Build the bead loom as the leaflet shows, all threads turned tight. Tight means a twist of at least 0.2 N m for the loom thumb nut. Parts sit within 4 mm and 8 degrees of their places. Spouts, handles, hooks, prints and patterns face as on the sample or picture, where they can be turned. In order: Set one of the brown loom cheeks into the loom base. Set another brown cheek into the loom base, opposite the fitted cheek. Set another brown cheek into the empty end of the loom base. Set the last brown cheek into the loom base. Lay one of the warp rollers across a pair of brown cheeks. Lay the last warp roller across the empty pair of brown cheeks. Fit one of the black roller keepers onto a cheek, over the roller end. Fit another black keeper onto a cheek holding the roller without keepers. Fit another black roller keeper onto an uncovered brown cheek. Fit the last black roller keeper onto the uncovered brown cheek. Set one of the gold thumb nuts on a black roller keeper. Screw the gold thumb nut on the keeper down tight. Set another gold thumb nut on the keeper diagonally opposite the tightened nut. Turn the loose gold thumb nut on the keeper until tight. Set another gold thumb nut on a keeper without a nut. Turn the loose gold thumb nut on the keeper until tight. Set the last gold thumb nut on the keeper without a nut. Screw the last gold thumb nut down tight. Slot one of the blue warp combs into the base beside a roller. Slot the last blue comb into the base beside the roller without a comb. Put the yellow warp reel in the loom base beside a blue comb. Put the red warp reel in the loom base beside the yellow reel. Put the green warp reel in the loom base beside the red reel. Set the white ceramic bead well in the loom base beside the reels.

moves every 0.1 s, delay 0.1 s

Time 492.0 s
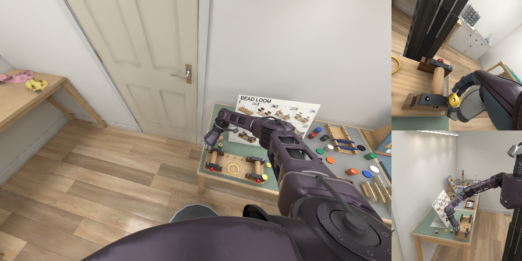C555 R520663334500600500431500428030t513518604i520561606m505561605r492534555l482533550e561586304 E492555

Rt500505500i500494500m500496501
R499500499500503500500
R499499499500507500500i500494500m500495500
R500499498500512500500t500501500i500498500m500499500
R500499498501521500500t501512497i499494498m500495498r500500499l500500499
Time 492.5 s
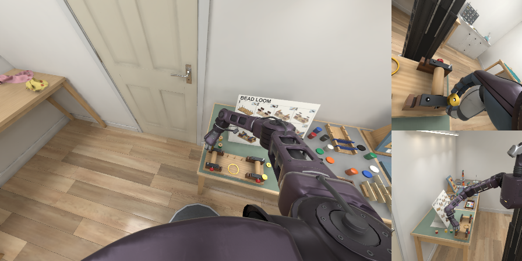C555 R520663334500600500426500432022t513521605i520556606m505556606r492534555l482533550e564586303 E492555

R500500499501531500500t502524492i499488496m500489495r500500497l500500498
R500500499500541500500t503526490i498487495m500488494l501500498e534495484
R499499499500548500500m499487495l501500498
R499499499500549500500t504525490m499487495r500500498l501501498
R499499500500547500500t505525490i498487496r500500498e524485491
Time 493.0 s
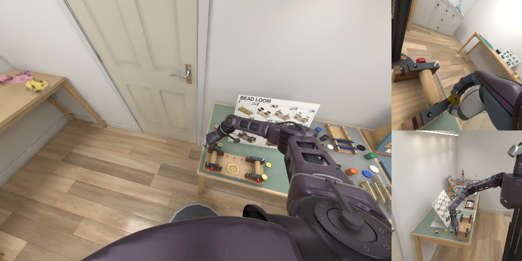C555 R520663334501600500401501490017t512525604i520554605m505556605r492534552l482533548e579583295 E492555

R500499500500541500500t505524491m500488495r500500498l500500498
R499499500500533500500t504522491i498488496m500489495r500500498l500500498e509485501
R498499499500527501500t503519493i498488496m500490496r500500498e509501492
R498499499500525501500t502518493i498489496m500491496r500500498l500500498
R499499499500529500500t502517494i499491497m500492497r500501498
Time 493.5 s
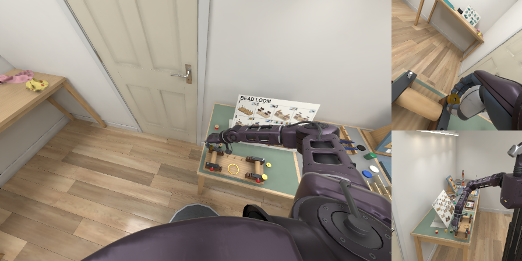C555 R520663334500600499412501548018t513524604i520554605m505555605r492534549l482534545e585581292 E492555

R499500499500538499500l500501498
R500499500501547499500t504519493i499491497m500491496
R500499500501552500500i498490497m500490496r500501499
R500499500501553500500t505520493
R500499500501554500500t504521492i498489496
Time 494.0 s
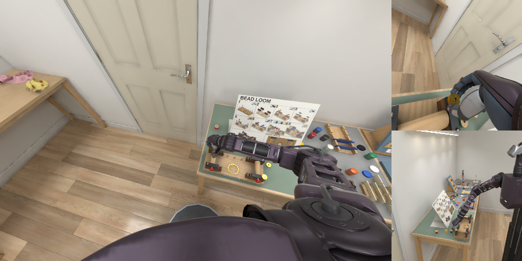C555 R520663334500600499466501594018t512524604i520555605m505556605r492535547l482535543e582599279 E492555

R500499500500548499500m500489496
R500499500500530499500
R500499499500512499500
hold
hold
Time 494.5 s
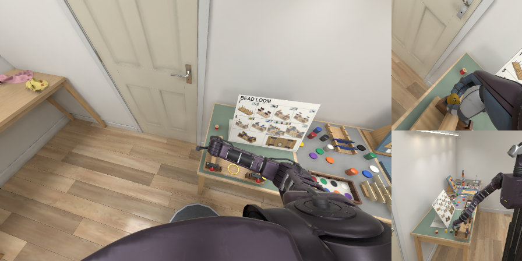C555 R521663334499600500519500598018t513524604i520555605m506555605r492536547l482535543e574607276 E492555

R500499499500494500500t502519493i498490497m499491496
R499499499500485500500t501509498i499495499m500496499
R499499500500468500500t500499500i500501500m500501500e522480506
R499500499500452500500t499497500i500502500m501503500
R499500499499443500500t499496500i500504500m500504500
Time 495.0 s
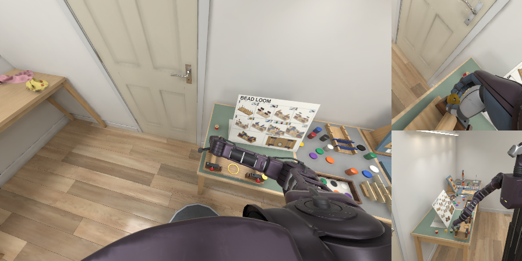C555 R520663335500600500489500599021t515522604i520556605m505556605r492536547l482535543e581600278 E492555

R499500498499443500500m500504500
R499499499500453501500
R500498500500464501500t499498500i500501500m500501500r500500502l500500502e503466527
R500499500500471501500i500501500r500499503l500499502
R500499500500473500500r500498504l500498505
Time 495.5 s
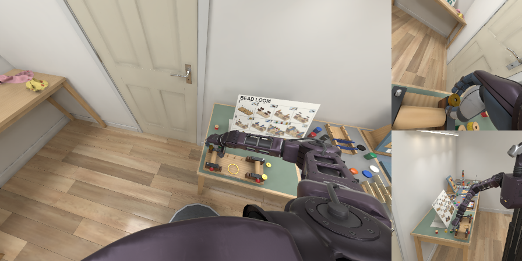C555 R520663334500600499420501560028t513519604i520560605m506561605r492536548l482535544e585583290 E492555

R500500500500474499500r500499505l500499503e490482519
R500499501500473499500
R499499499500472500500r500500503l500500501
R498499498500471501500r500500502l501500503
R498499498500466501500
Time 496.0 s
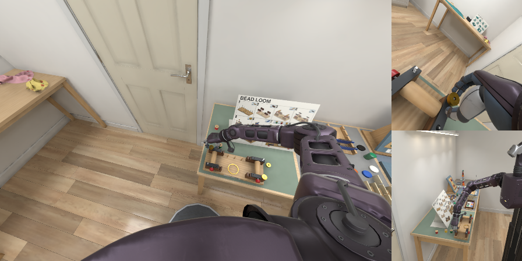C555 R521663335501600500402501518029t513518604i520560605m506561605r492534554l482533548e581582295 E492555

R498499499500455500500
R498500499500446500500e462507521
R498500500500441500500
R499499500500450500500r500500501
R499498499500472500500
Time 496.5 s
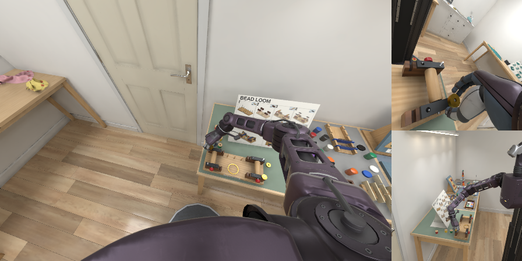C555 R520663334500600500421500439029t513518604i520560605m506561605r492534555l482533550e563585303 E492555

R500499499500490499500
hold
hold
R499500499500502499500t500504500i500495500m500495500
R499500499500504500500
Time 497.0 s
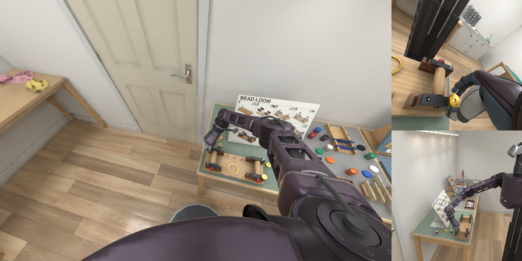C555 R520663335500600500431500428029t513518604i520560605m506561605r492534556l482533550e561585304 E492555

R500499499500507500500t500504500i500495500m500495500
R500499499501512500500t500499500i499500500m499500500
R499499499501521500500t501508498i499496499m500496498r500500499l500500499
R499500499500531500500t502520494i499490497m499491496r500500497l500500498e527497489
R500500499500541500500t503530488i498485495m499486494
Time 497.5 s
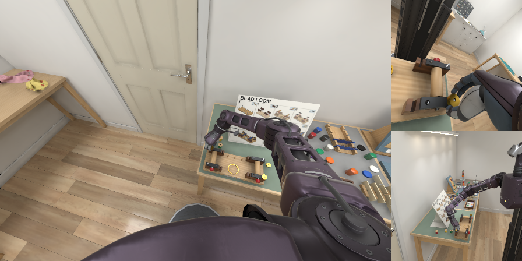C555 R520663335501600500416501445021t513522604i520555605m505556605r492534555l482533550e569585301 E492555

R500499499500548500500l500500498
R499499499500548500500t504529488i498485495m500485494r500500498l500500498
R499500499500546500500i498484494r499500498e523484492
R499499499501540500500t505527488r499500498l501500498
R500499499500532500500t505525490i497487496m500487495r500500498
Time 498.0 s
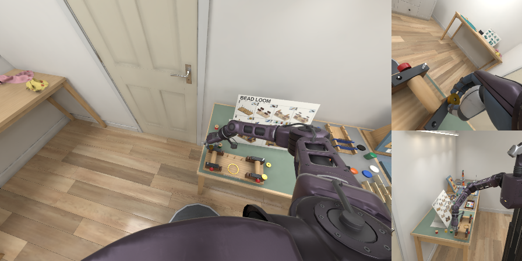C555 R520663335501600500402502520017t511525604i521554605m505555605r492534551l482533547e582579296 E492555

R499499498500526501500t505522492i497488496m500489496r500500498l500500498e508498495
R498499498499524501500t504519493i497489496r500500498
R498500498500526500500t504517494i498490497m500491497r500501498l500500498
R499500499500534500500t504515495i498491497m500491497l500501499
R499500499500544499500t505515496i499492498r500501499l500501499
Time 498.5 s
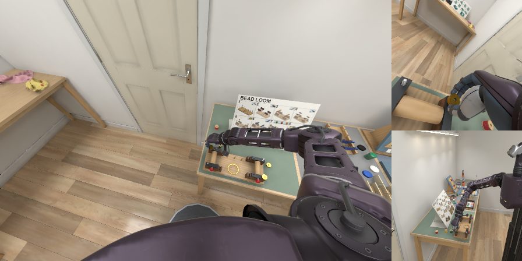C555 R520663334500600499421501562018t511524604i520554605m505555605r492534549l482533544e585585288 E492555

R500499500500551499500r500501499
R500499500501553499500t505517495i499491497m500490496l500501499
R500500499501554500500i498491497
R500500499501553500500
R500499499500537499500
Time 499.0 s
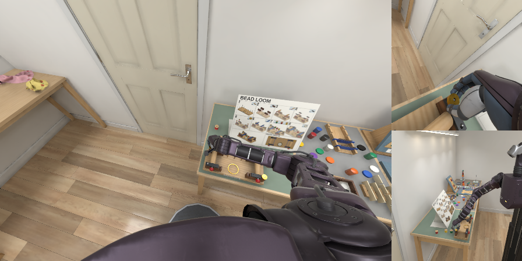C555 R520663335499600499495501600018t513524604i520554605m505555605r492535547l482535543e577604278 E492555

R500499499500517499500
hold
hold
hold
R499500499500494500500t501510497i499495498m500495498
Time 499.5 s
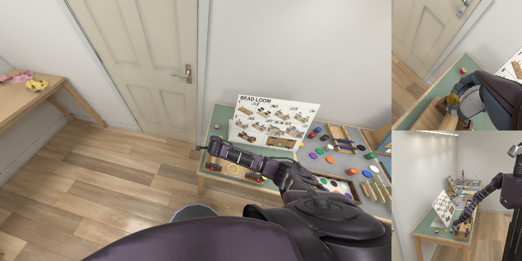C555 R520663335499600500519500598018t514523604i520555605m505555605r492535547l482535543e574606277 E492555

R499500499500486500500t500501500i500499500m500499500
R499500499500468500500t500498500i500502500m500502500e522480505
R499500499499452499500t499496500i500504500m500504500
R499500498499443500500t499496500i500504500m500505500
R499500498499443501500i500503500m500503500
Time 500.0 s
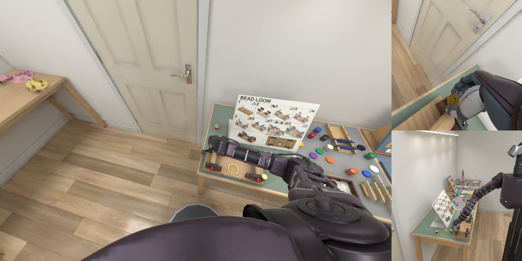C555 R520663335501600499470501595025t514520604i520558605m505558605r492535547l482535543e584596281 E492555

R500499500500454501500i500502500e510463525
R500499501501466501500m500501500r500499504l500499501
R500499500500472500500r500499503l500498504
R500499499500474500500t499500500r500498503l500499503
R500499500500475500500r500499504e490477522
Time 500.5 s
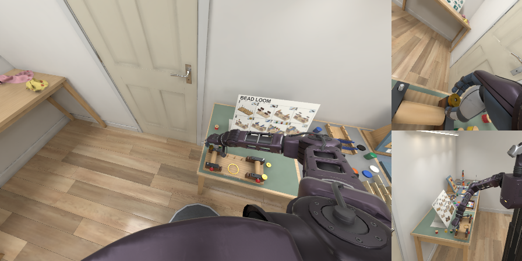C555 R520663334501600499416501554030t513518605i520561605m505561605r492534550l482533545e584580293 E492555

R500500501500476500500l501499504
R499499500500475500500
R498499498500474500500r500500502
R498499498500473500500
R498499499500465500500
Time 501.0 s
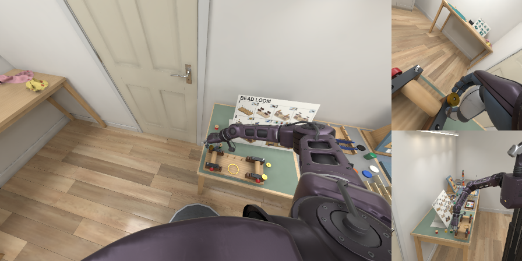C555 R521664335501600500401501514030t513518605i520561605m505561605r492533555l482532549e580582295 E492555

R499500499500452500500e471509515
R498499499500444500500
R498499500500442500500
R499499500500457500500
R500499499500478500500
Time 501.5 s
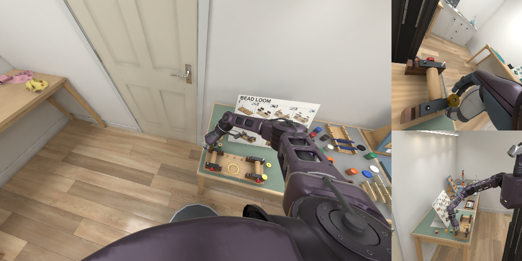C555 R520663334500600500423500436030t513518605i520561605m505561605r492533555l482532550e562585303 E492555

hold
R500499498500499499500
hold
R499500500t500505500i500495500m500495500
R499500500500502499500
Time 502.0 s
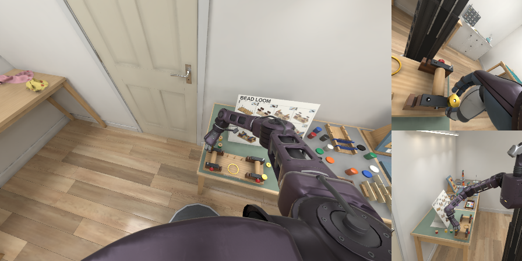C555 R520663334500600500431500428030t513518605i520561605m505561605r492533555l482532550e561585304 E492555

R499500499500504500500t500505500i500495500m500495500
R500500499501508500500t500501500i500499500m500499500
R500500498501513500500t501511497i499495499m500496498r500501499
R500499499500523500500t502523492i498490497m500490496r500500498l500501498e521496493
R499499499500533500500t504530487i498485495m499486494r500500497l501500498
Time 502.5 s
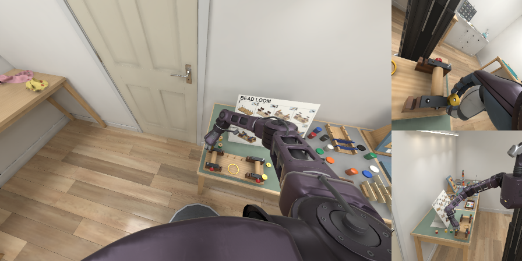C555 R521663334501600501421501438020t512523604i520555605m505556605r492534555l482532550e566585302 E492555

R499499499500543500500t504528488i498486495l501500498
R499499498500548500500i498485495m499485494r500500498l501500498
R499499499500547500500t504526489i498486495m500487494r500500498l500500498e530489486
R499499499500544500500t504524491i498487496m500487495r500500498l500500498
R499499500501537500500t504521492i498489496m500489495r500500498l500500498e511478503
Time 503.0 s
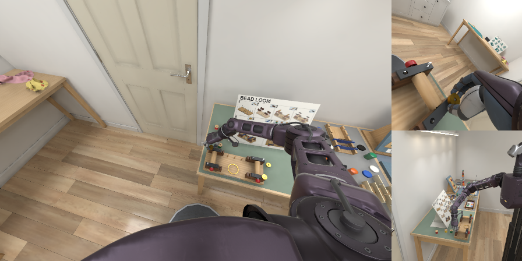C555 R520663335501600500400501508017t512525604i521554605m505555605r492533551l483533546e581580296 E492555

R499499499501529501500t503519494i498490497m500490497r500500498
R499499499500522501500t503517495i498491497m500491497l500501498e504493500
R498499498499520501500t502516495m500492497r499501498
R499499498499521500500t503515495i498492497
R499500498500527499500t503514496i499493498m500493497l500501499
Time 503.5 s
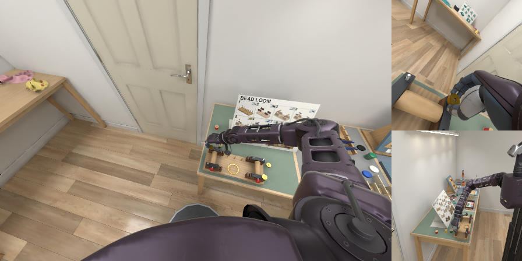C555 R520663334500600499414501551018t512524604i520554605m505555605r492534548l482534544e584579293 E492555

R499500499500538499500t504515496m500492497r500501499
R500499500501548499500t504519494i499491497m500490496
R500499500501553500500t504520493i498490497r500501500l500501500
R500499500501554500500t504519493r500501500e481535483
R500499500501555500500t504518494
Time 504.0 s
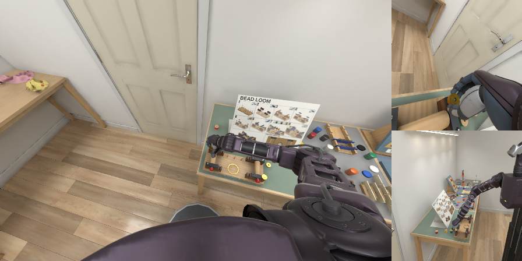C555 R520663334500600499469501595018t512524604i520555605m505555605r492535547l482535543e582598280 E492555

R500499500500545499500
R500499499500526499500
hold
hold
Rt501518494m500492497
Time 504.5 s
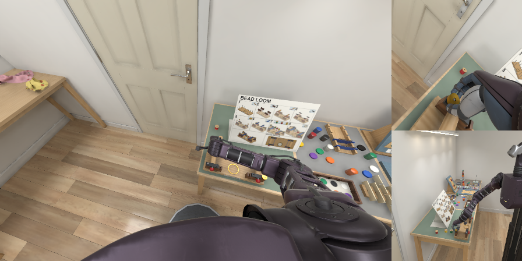C555 R521663334499600500519501598018t514524604i520555605m505555605r492536547l482535543e575605278 E492555

Rt500514496i499492498m500494498
R499499499500495500500t500505499i500497499m500498499
R500500499500487500500t500499500i500501500m500501500
R500500499500470500500t500497500i500503500m500503500e521481504
R499500499500454500500t500495500i500505500m500505500
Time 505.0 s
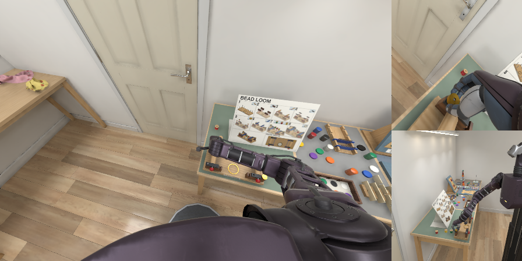C555 R521663335500600499506501600021t515522605i520556605m504556605r492536547l482535543e578602279 E492555

R499500499499444500500t499495500i500505500m500505500r500499503l500500502
R499500499499442500500i500503500l500498504
R499499500500454501500t499499500m501501500r500498504l501497504
R499498501500468501500t499500500r500499505l500498504e502470523
R499499499500477501500l500500502
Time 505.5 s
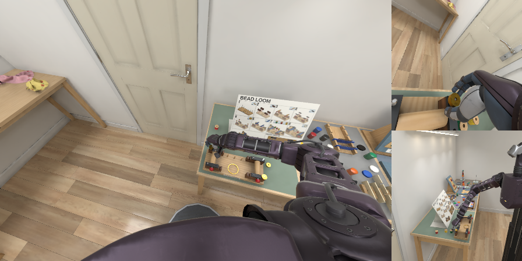C555 R520664334501600499429501570031t513518605i520561605m505561605r492534551l482533547e585586288 E492555

R499499499500479501500l500500502
R499500499499479500500r500500502
R500499500500480499500e488476523
R501499501500480499500l500500501
R500499499500479500500
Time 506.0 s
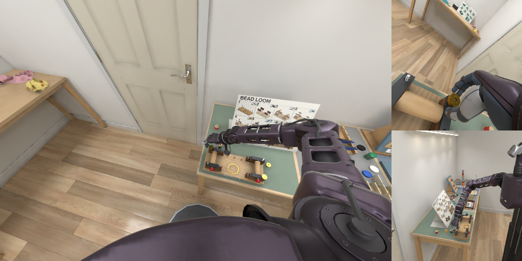C555 R521663335501600500409501540030t513518605i520561605m505561605r492533555l482533549e581575298 E492555

R498499498500479501500
R498499498500478501500
R498499499500478500500
R499500499500470500500e485508506
R499500499500456499500
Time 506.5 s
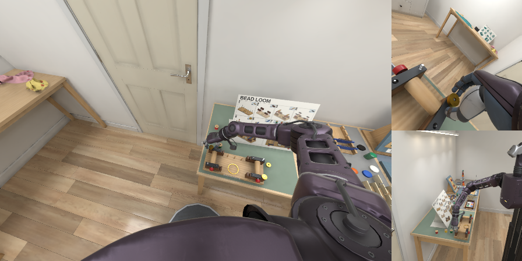C555 R520663335501600500400501504030t513518605i520561605m505561605r492533556l482533550e578581297 E492555

R498499499500445500500
R498499499500441500500
R499499499500454500500
R500499500500476500500
R501500499
